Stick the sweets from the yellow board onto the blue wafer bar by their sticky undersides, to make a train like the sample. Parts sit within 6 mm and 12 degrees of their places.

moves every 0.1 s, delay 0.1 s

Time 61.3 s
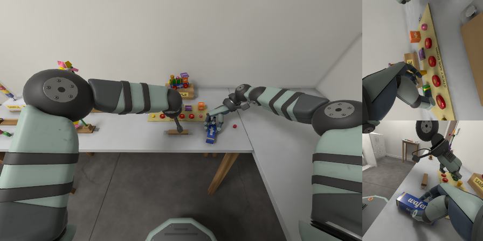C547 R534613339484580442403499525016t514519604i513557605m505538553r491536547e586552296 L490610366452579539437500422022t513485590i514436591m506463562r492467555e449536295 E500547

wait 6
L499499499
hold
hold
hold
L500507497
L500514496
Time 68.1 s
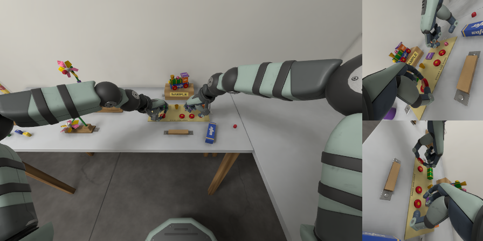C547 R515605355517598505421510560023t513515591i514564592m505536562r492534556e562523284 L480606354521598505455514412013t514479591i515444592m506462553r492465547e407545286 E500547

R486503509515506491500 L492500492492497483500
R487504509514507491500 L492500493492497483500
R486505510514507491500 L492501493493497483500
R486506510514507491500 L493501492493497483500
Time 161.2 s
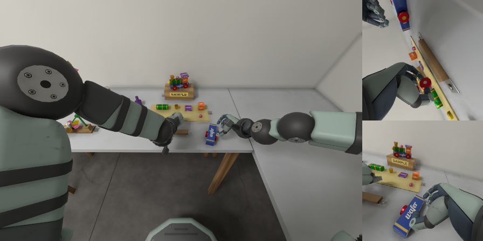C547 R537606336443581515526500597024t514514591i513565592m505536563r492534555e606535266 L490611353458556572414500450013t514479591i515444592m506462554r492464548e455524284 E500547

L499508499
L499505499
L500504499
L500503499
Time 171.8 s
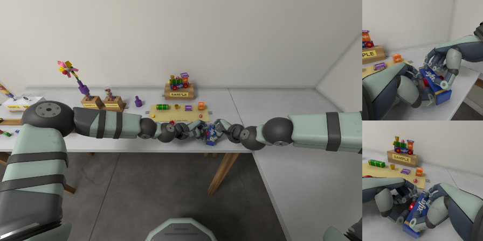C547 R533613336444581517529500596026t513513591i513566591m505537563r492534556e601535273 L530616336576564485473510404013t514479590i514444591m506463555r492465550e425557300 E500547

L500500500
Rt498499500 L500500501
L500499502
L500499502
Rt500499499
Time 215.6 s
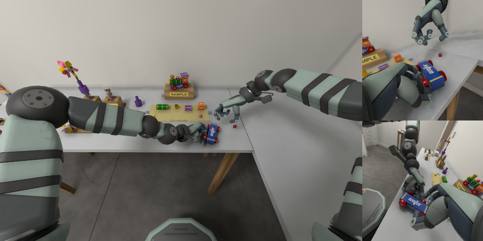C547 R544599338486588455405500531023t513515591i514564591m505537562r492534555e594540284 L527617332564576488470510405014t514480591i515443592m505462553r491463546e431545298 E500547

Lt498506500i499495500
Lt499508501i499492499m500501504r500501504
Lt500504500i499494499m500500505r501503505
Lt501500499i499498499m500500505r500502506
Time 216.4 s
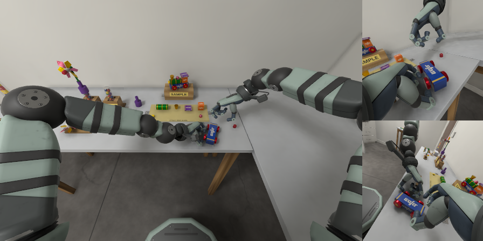C547 R541599342487591460405500531023t513515591i514564591m505537562r492534555e592540285 L525615332564576488470510405023t514485590i513436591m505463561r491466555e429545297 E500547

R489500513506500498500 L483476505501501502500m500500501
R493500507504500499500 L478475508503502507500e485484486
R496500503 L471480513505503511500
R498500501501500500500 L465487516506504513500
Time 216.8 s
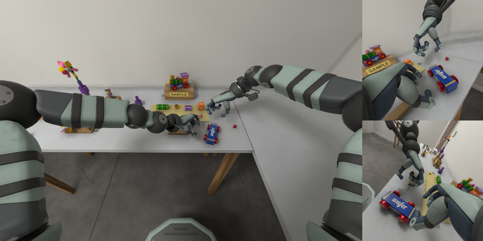C547 R537600347489594467405500531023t513515591i514564591m505537562r492534555e587540288 L517606336558581489468511406022t514485590i513436591m505463562r492466555e423539292 E500547

L462493517507505515500
L463496517507505516500
L465497516507505517500
L463498517507505517500
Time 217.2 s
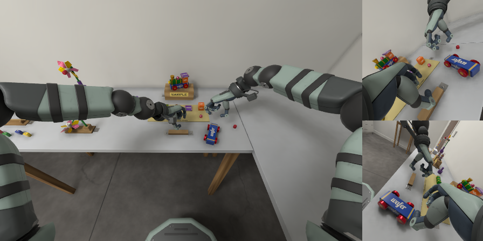C547 R537600348489594467405500530023t513515591i514564591m505537562r492534555e587540289 L501604343539592495459512410022t514485590i513436591m505463562r492466555e419533286 E500547

L463498517507505517500
L462499517507505516500
L462500517508505517500
L462501517508505517500
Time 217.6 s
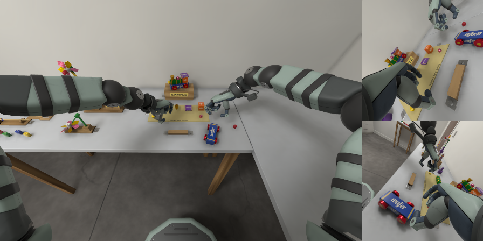C547 R537600348489594467405500531023t513515591i514564591m505537562r492534555e587540289 L484604351515599503449510414022t514485590i513436591m505463562r492466555e419529282 E500547

L464500516507505516500
L466501515507505516500
L467502515507505516500
L466505515506504515500
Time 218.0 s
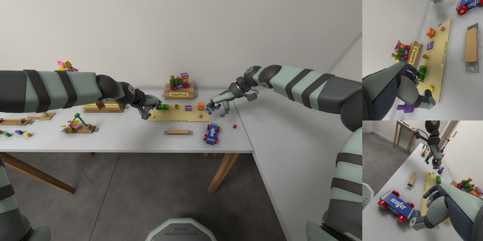C547 R537600348489594467405500531023t513515591i514564591m505537562r492534555e587540289 L468604359491599513441505419022t514485590i513436591m505463562r492466555e421526280 E500547

L470505514505504512500e499505504
L477505510504503509500
L485503506503502506500
L492501503502501504500
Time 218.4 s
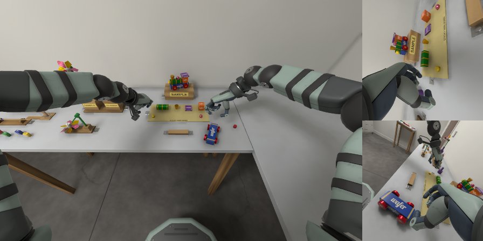C547 R537600347489594467405500531023t513515591i514564591m505537562r492534555e587540289 L456606364476595520437500423022t514485590i513436591m505463562r492466555e421527281 E500547

L496500501
hold
hold
hold
hold
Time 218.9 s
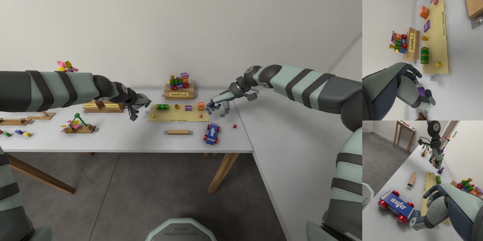C547 R537600348489594467405500531023t513515591i514564591m505537562r492534555e587540289 L454607365474594522436500423022t514485590i513436591m505463562r492466555e421527281 E500547

hold
L501499499
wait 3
Rt500500501i499501502
Rt501496506i499506508
Rt502488512i499515513
Rt501479511i500520510
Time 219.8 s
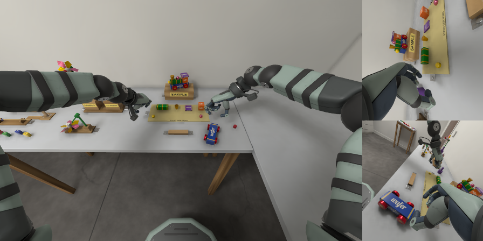C547 R537600348489594467405500531025t514514593i513566594m505537562r492534555e587540289 L455606365474594522436500423022t514485590i513436591m505463562r492466555e421527281 E500547

Rt501480507
Rt499487501i501508500
Rt498494499i500504499
hold
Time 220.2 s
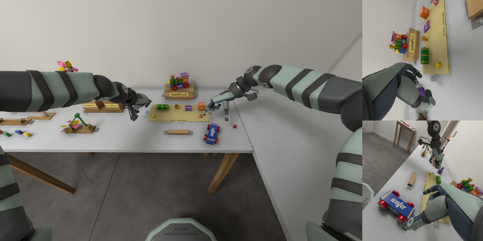C547 R537600348489594467405500531058t515492604i513586604m505537562r492534555e587540289 L455606365474594522436500423022t514485590i513436591m505463562r492466555e421527281 E500547

Ri500502500
hold
hold
hold
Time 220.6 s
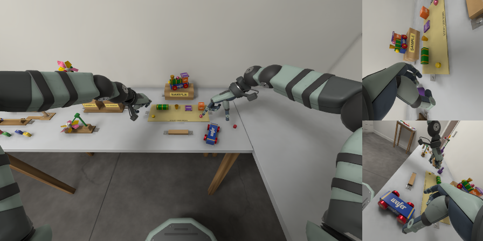C547 R537600348489594467405500531061t513489603i513590603m505537562r492534555e587540289 L455606365474594522436500423022t514485590i513436591m505463562r492466555e421527281 E500547

R500510496t500508501i500497501
R499521493t500510502i500494502
R499524491t500509501i500491501
R500520492t500506501i500497501
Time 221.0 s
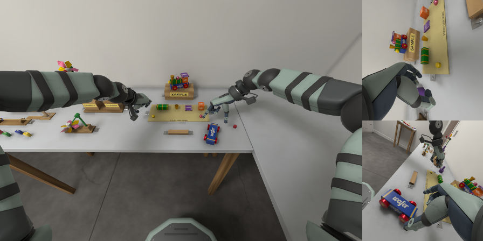C547 R537605346489594468405500530054t513496604i513587605m505537562r492534555e588541289 L455606365474594522436500423022t514485590i513436591m505463562r492466555e421527281 E500547

R500515495500501500500t500510501i500494502m500500499r500500499
R500510497t499500500i500499500m500500501r499500500
R500507498t500498499i500498499m500500501r500500501
R500505499t500496499i500500499r500500501
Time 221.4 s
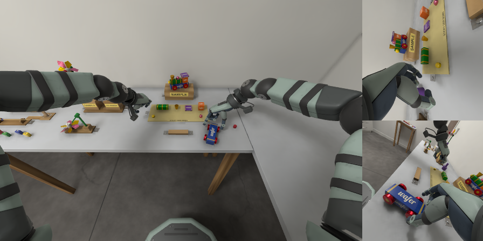C547 R537612344489594467405500531042t513504605i513579607m506537562r491534555e590543289 L455606365474594522436500423022t514485590i513436591m505463562r492466555e421527281 E500547

R500503499t500502500
Rt500499500i500499500
hold
hold
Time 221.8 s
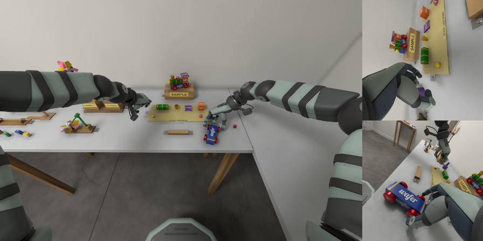C547 R537613344489594467405500531044t513501605i513579605m505537563r491534556e590544289 L455606365474594522436500423022t514485590i513436591m505463562r492466555e421527281 E500547

R499500499t500503500i500498500
Rt500504500i500496500
Rt500504500i500496500
R500500499t500504500i500496500
Rt500504500i500496500
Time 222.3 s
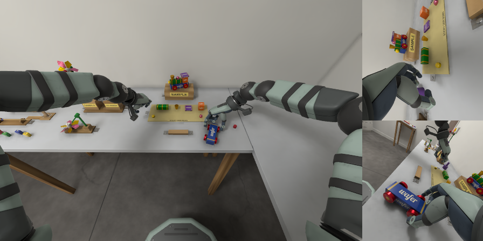C547 R537614344489594467405500531039t513504605i513575605m505537563r491534556e590544290 L455606365474594522436500423022t514485590i513436591m505463562r492466555e421527281 E500547

Ri500495500
Rt500503500i500495500
Rt500503500i500495500
Rt500503500i500495500
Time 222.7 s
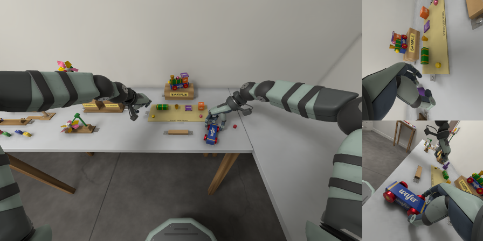C547 R537614344489594467405500531032t513508605i513569605m505537563r491534556e590544290 L455606365474594522436500423022t514485590i513436591m505463562r492466555e421527281 E500547

Rt500504500i500495500
Rt500502500i500498500m500500499r500500499
Rt500507499i500494499m500500498r500500498
Rt501513499i501488498m500500497r500500497
Rt501516498i501485497m500500497
Rm500500497r500500498
Rt501518497i502483497m500500497r500500498
Ri502484497r500500498
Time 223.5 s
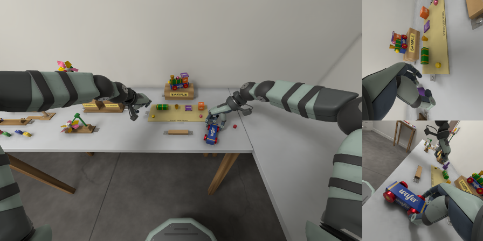C547 R537614344489594467405500531029t513510604i512565605m506537558r491534552e590544290 L455606365474594522436500423022t514485590i513436591m505463562r492466555e421527281 E500547

Rm500500497r500500498
Rt501517498r500500498
Rm500500498r500500498
Rm500500498r500501498
Rr500501498
Rm500501498
Rr500501499
Rr500501499
